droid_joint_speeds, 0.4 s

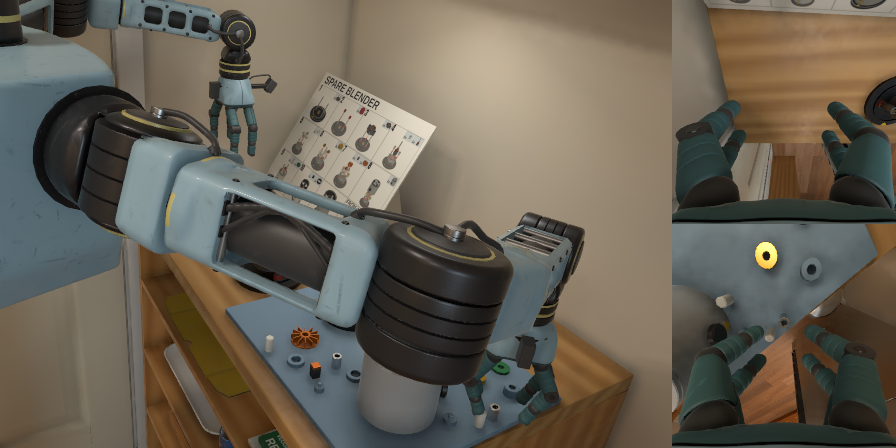R joints 73 85 -86 95 -93 77 -111, 418 -485 60, -1 0 -100, 52 -85 0, 42, tips 18 -29 131, 19 29 131, -19 29 131, -19 -29 131. L joints 105 33 -112 68 -73 82 -77, 584 232 160, 0 0 -100, -31 -95 0, 91, tips 18 53 131, 19 -54 131, -19 -53 131, -19 53 131. Torso joints 756. Base. Camera -208 -672 577, 71 55 -44, 65 -75 10

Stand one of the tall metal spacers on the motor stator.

[0.00, -0.01, 0.00, 0.00, 0.00, 0.00, 0.01, 0.63, 0.000, 0.000, 0.000, 0.000, 0.000, 0.000, 0.000, 0.000, 0.000, 0.000, 0.000, 0.000, 0.00, 0.00, 0.00, 0.00, 0.00, 0.00, 0.00, 0.19, 0.000, 0.000, 0.000, 0.000, 0.000, 0.000, 0.000, 0.000, 0.000, 0.000, 0.000, 0.000, 0.000, 0.000, 0.000, 0.000]
